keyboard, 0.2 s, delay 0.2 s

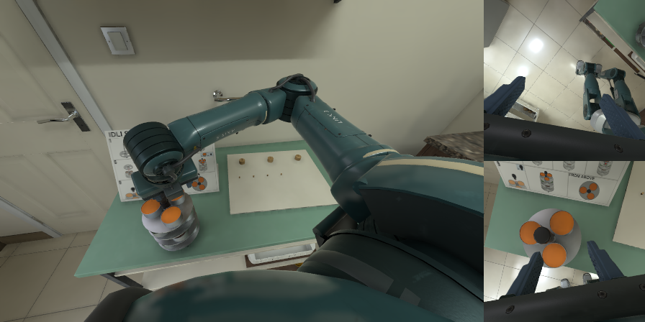R -175 327 262, -24 90 37, 84 0 55, 66. L -471 93 -106, 0 100 0, 83 0 56, 110. Base. Head -34 41. Camera 594, 0 66 75, 100 0 0

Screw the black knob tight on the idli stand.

R> d8 r2 s5 i3 q12 j4 z6
